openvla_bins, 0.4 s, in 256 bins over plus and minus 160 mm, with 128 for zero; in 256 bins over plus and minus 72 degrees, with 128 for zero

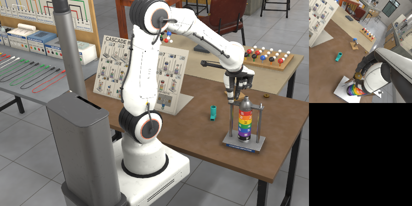R 337 -25 1634, 6 85 52, 42 -49 76, 20, tips 20 45 176, 34 88 178, 9 87 177, -14 58 81, -31 59 74. Base. Camera 1083, -7 -85 -52

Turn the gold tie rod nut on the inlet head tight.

128 128 128 129 139 135 43 126 121 129 129 134 130 128 132 129 129 128 129 127 127 129 128 128 128
